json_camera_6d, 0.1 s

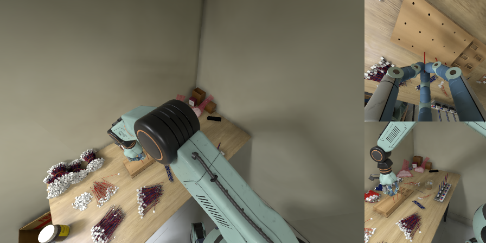R -235 199 728, 6 63 77, 75 -53 38, 0, tips 0 -9 147, 6 4 145, -6 3 146. Base. Camera 796, 0 -66 -76
{"arm": {"position": [-0.235, 0.199, 0.728], "rotation": [-0.653, -0.560, 0.509, 0.755, -0.535, 0.380], "gripper": 0.000, "thumb": [0.000, -0.009, 0.147], "index": [0.006, 0.004, 0.145], "middle": [-0.006, 0.003, 0.146]}, "base": [0.000, 0.000, 0.000]}

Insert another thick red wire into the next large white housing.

{"arm": {"position": [-0.235, 0.199, 0.728], "rotation": [-0.653, -0.560, 0.509, 0.755, -0.535, 0.380], "gripper": 0.000, "thumb": [0.000, -0.003, 0.145], "index": [-0.002, 0.000, 0.142], "middle": [0.001, 0.001, 0.142]}, "base": [0.000, 0.000, 0.000]}
